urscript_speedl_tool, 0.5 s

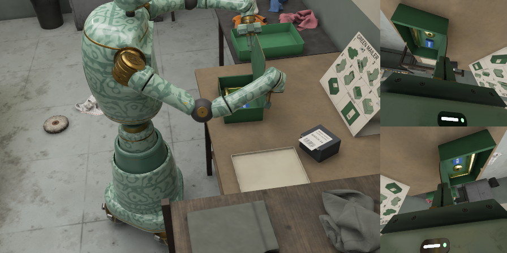R 254 1087 1426, 0 77 64, -100 0 -1, 2. L 232 1088 1776, 8 76 -65, 99 -1 11, 2. Base. Camera 1282, -4 66 75, 100 6 0

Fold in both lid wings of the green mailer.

speedl(in_tool([-0.009, 0.042, 0.011, 0.53, 0.00, 0.62]), a=5) # right
rq_move(255) # right
speedl(in_tool([-0.006, -0.040, 0.009, -0.55, 0.02, -0.63]), a=5) # left
rq_move(254) # left
set_base([0.000, 0.000, 0.000])
